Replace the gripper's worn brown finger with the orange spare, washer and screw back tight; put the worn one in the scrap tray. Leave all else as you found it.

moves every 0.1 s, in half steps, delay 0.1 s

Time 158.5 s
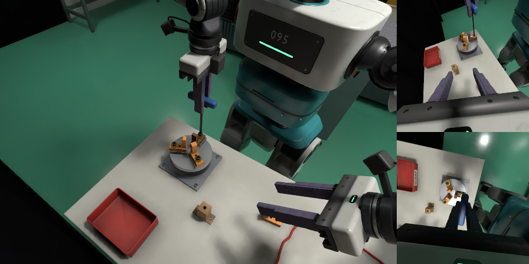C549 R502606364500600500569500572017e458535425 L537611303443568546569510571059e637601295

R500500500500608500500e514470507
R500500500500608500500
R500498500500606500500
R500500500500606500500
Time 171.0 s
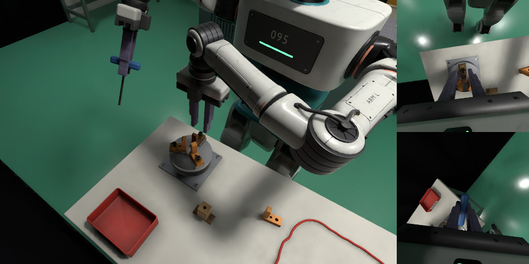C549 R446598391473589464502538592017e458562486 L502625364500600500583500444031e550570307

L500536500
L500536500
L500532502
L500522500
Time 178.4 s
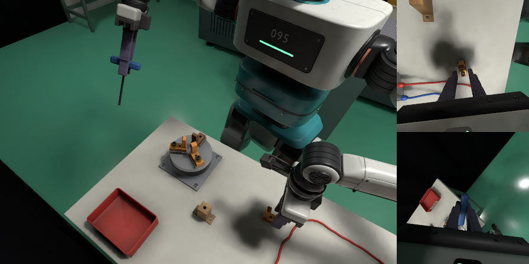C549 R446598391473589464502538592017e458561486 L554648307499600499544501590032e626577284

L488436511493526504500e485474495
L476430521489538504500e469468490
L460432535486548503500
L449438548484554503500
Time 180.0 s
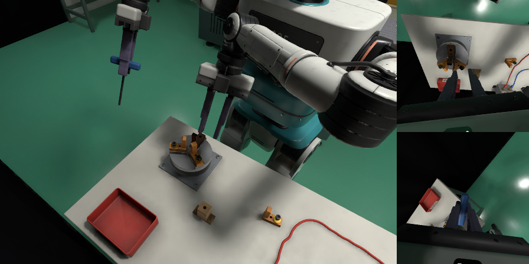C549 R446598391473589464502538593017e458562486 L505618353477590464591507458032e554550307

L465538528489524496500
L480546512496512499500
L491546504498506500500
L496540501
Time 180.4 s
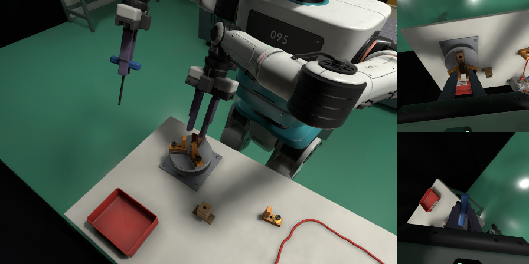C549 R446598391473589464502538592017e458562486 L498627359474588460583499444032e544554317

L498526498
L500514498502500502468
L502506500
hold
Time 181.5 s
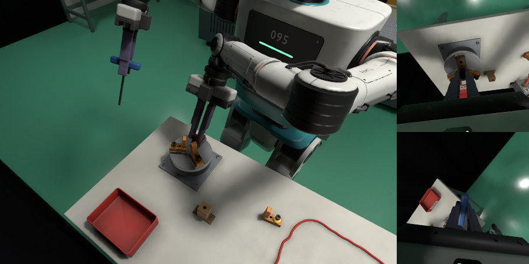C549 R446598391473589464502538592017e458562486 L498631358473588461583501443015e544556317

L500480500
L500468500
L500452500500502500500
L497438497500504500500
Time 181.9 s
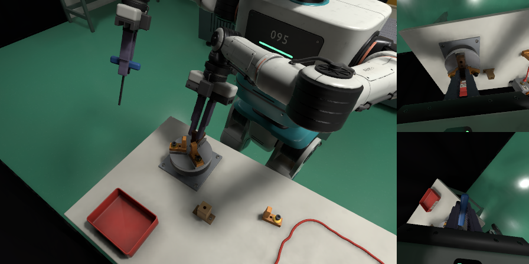C549 R446598391473589464502538592017e458562486 L498627358473588461582501443015e545554316

L487438486500504500500
L476448472498504500500
L459466453498506500500
L446482436500506500500
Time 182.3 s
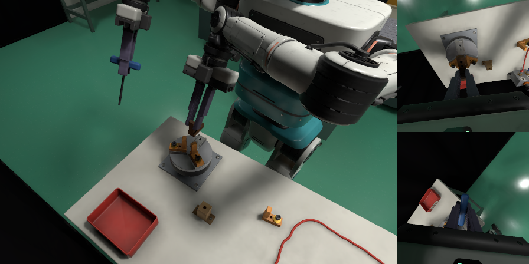C549 R446598391473589464502538592017e458562486 L495614355472588462581501441015e548547314

L437492425500504500500
L434498422500506500500
L432506420
L432512422498506502500
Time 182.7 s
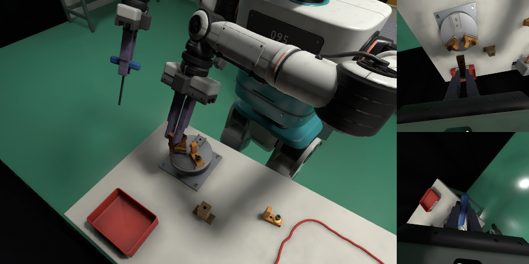C549 R446598391473589464502538592017e458562486 L482612340471589464578500437015e552548309

L435522424498506502500
L437532425500506502500
L438540427500506502500
L440544429498506502500
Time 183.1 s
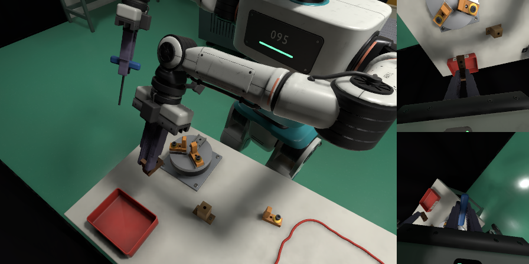C549 R446598391473589464502538592017e458562486 L466618320469589465575500434015e552556307

L441548435498506502500
L444548440498506502500
L454542448498504502500
L465536460498504502500
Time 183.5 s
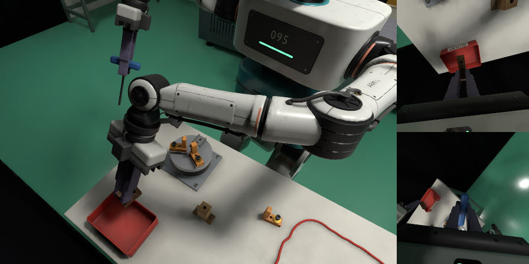C549 R446598391473589464502538592017e458562486 L453628306468588466572500431015e547564311

L476526474
L485516489
L493506497
L498502500500502500500
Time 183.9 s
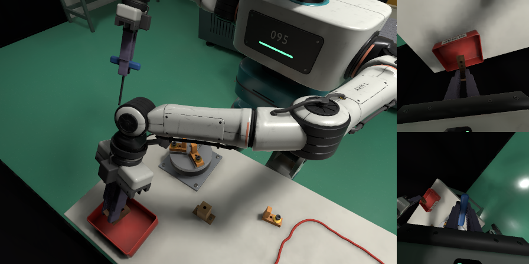C549 R446598391473589464502538592017e458562486 L449633300467588466571500430015e545567313

hold
hold
L500506502
L500514500
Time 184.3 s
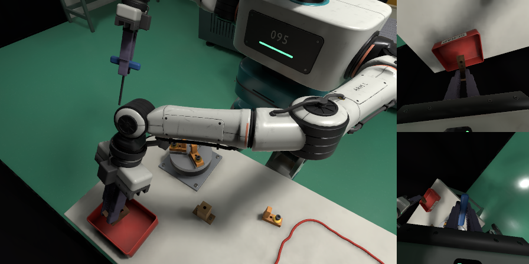C549 R446598391473589464502538592017e458562486 L448633300466588467571500429015e545567313

L500528500
L500538500
L500544500
L500544500
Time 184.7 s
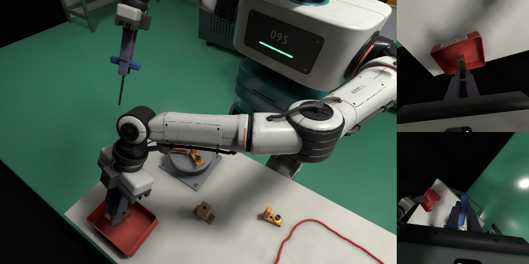C549 R446598391473589464502538592017e458562486 L449640300466588467571500430015e545571314

L500536500
L500524500
L500514500
L500508500500500500519
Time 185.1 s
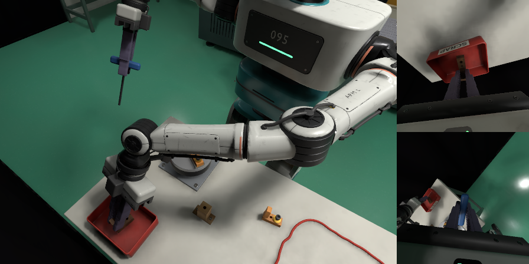C549 R446598391473589464502538592017e458562486 L448647301466588467571500429015e545574314

hold
hold
hold
hold
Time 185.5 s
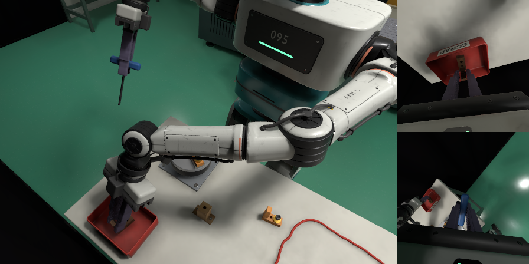C549 R446598391473589464502538592017e458562486 L448648301466588467571500429031e545575314

hold
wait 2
L500492500
L500482500
L502464500502494502500
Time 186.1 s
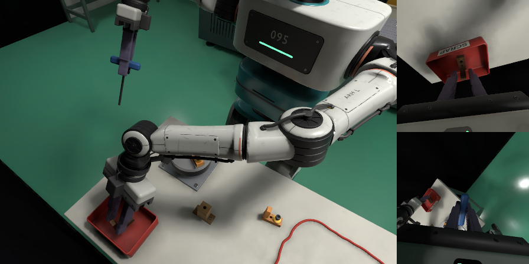C549 R446598391473589464502538592017e458562486 L448647301466588467571500429034e545574314

L506450499507488503500
L523446501511480504500
L542452505517470505500
L567468506521462504500
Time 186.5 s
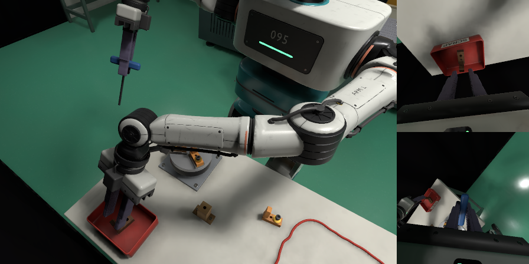C549 R446598391473589464502538592017e458562486 L451637301468589468577505436034e547569311

L588486508523456503500
L600496509524454505500
L604502511523454503500
L606504510523454501500
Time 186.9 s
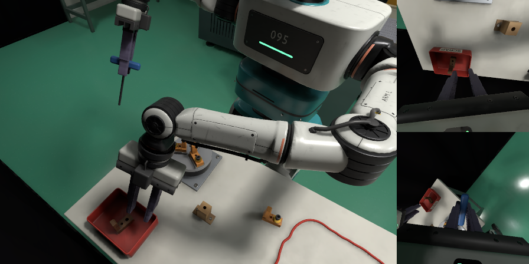C549 R446598391473589464502538592017e458562486 L472633303474593474594518470034e563565296

L608504510522452499500
L608506510520452500500
L609506512520452500500
L607506512520450498500
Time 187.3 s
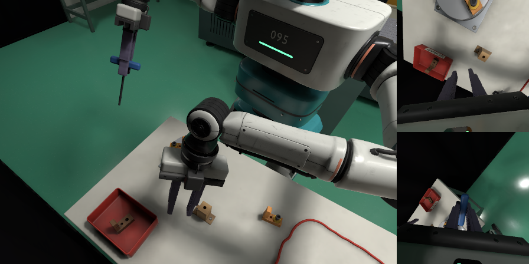C549 R446598391473589464502538592017e458562486 L495633305480596481597522508034e580565287

L604506511520450496500
L600506509518452496500
L596508510515452495500
L588512510515450493500
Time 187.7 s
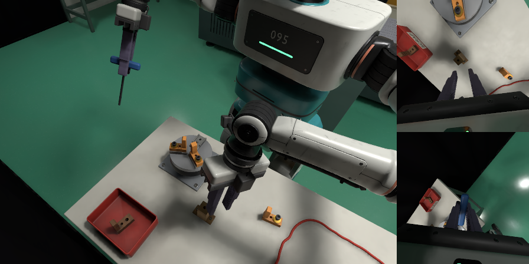C549 R446598391473589464502538592017e458562486 L515634306486598487589518541034e592567283

L582514509515450493500
L580514510515450493500
L575512509513452493500
L567512506511456494500
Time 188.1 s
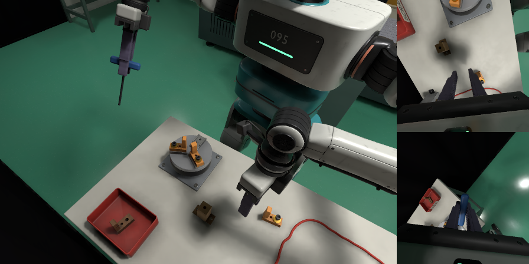C549 R446598391473589464502538592017e458562486 L534636308494600494567509573034e606569282

L559510506509464494500
L542506505507474494500
L523504503503484495500
L511502502
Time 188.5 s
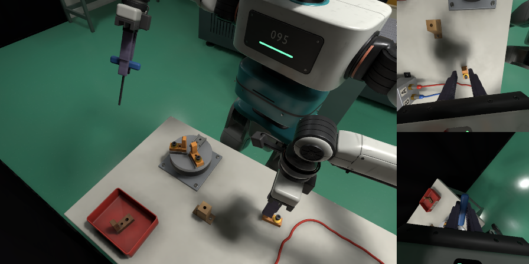C549 R446598391473589464502538592017e458562486 L546638310499600499544501590034e617570282

hold
hold
hold
L500506500
L500514500
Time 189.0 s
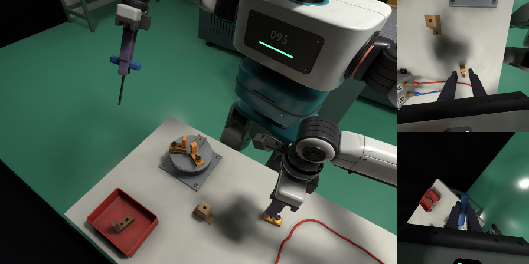C549 R446598391473589464502538592017e458562486 L548638310500600500542500591034e618570282

L500526500
L500534498
L500536498
L500534500
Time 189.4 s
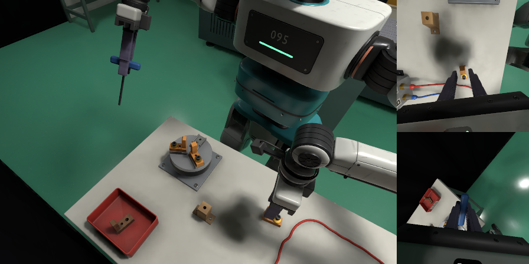C549 R446598391473589464502538592017e458562486 L548644310500600500542500591034e618572282

L500524500
L500514500
hold
hold
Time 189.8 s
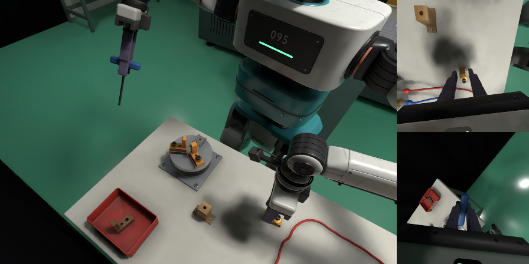C549 R446598391473589464502538592017e458562486 L548649310500600500542500591034e617575282

L500500500500500500466
hold
hold
hold
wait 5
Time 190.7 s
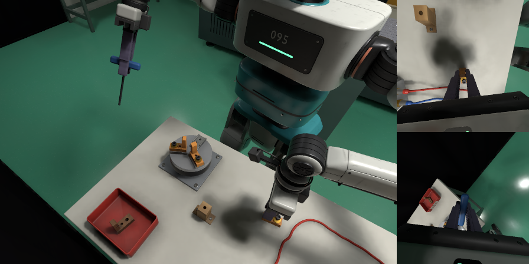C549 R446598391473589464502538592017e458562486 L548649310500600500542500591015e617575282

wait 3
L500494500
L500486500
L500472500500494500500
L500456500500488500500
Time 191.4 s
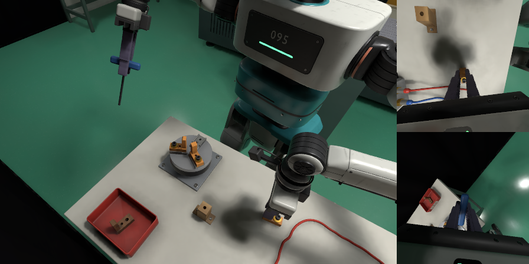C549 R446598391473589464502538592017e458562486 L548647310500600500541500591015e618574282

L495438505500478500500
L485428515500470500500
L471428529500462498500e456464495
L459434539500458498500e434460498
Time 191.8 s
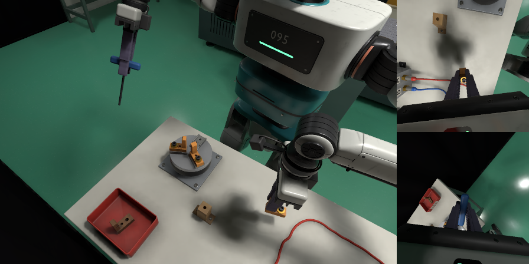C549 R446598391473589464502538592017e458562486 L546635311499600500527501596015e616570282

Re502494502 L447440550500456500500
L439446560500456500500
L436452563502456500500
L436458563502454502500
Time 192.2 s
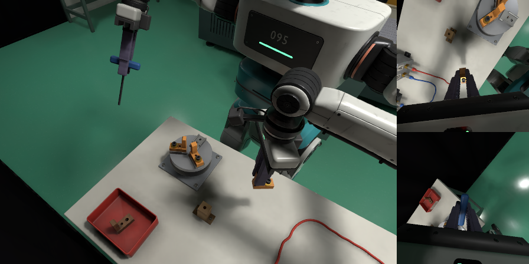C549 R446598391473589464502538593017e459561486 L533620324501600499489501599015e593559284

L432468566500454502500
L431478568500456502500
L429486570500456502500
L429494568500456502500
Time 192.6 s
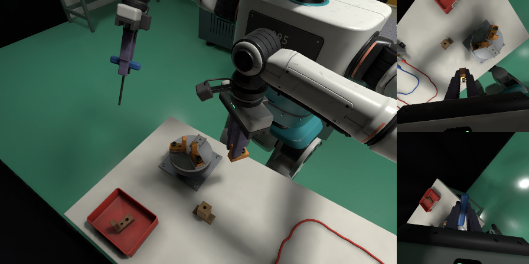C549 R446598391473589464502538593017e459561486 L518613339501600500456500590015e572554292

L431500568500456502500
L436506565500456502500
L446520554500460502500
L459534539500464502500
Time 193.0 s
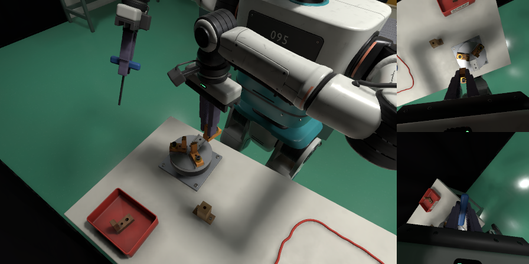C549 R446598391473589464502538592017e459561486 L503614354501600500428500570015e556552304

L472544524500474502500
L484550514500484502500
L493544506
L500534500
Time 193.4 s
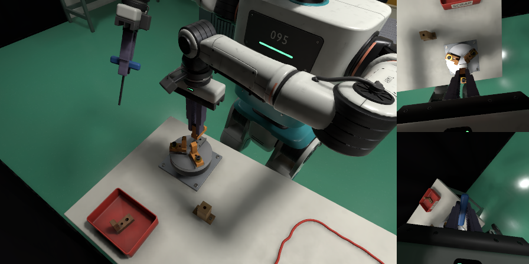C549 R446598391473589464502538592017e459561486 L498624359500600500417500556015e552557306

L500520498500500500500
L500512498
hold
hold
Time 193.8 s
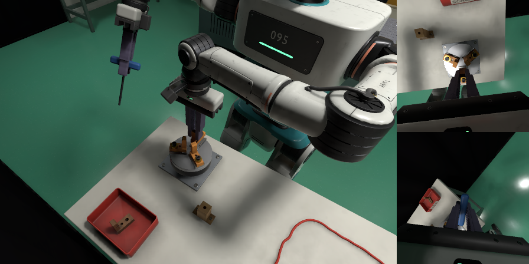C549 R446598391473589464502538592017e459561486 L498629359500600500417500556015e552558306

hold
L500500500
L500504502
L502508502
L502508500
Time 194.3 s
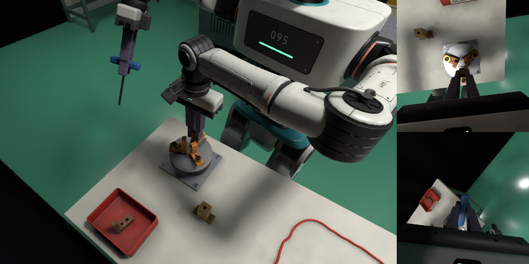C549 R446598391473589464502538592017e459561486 L498629359500600500417500556015e552559306

L500510500
L500510500
L500508500
L500508500
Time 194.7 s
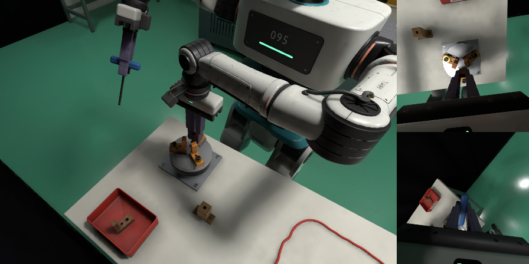C549 R446598391473589464502538592017e459561486 L498631359500600500417500556015e552559306

hold
hold
L500502500498500500515
hold
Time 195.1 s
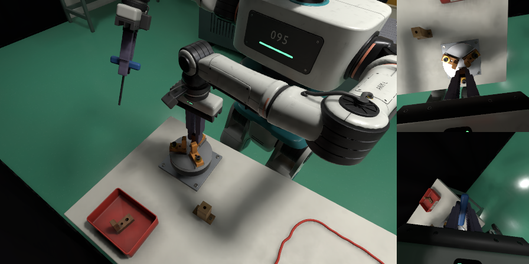C549 R446598391473589464502538592017e459561486 L498632359500600500417500556015e552560306

hold
hold
L500502500
hold
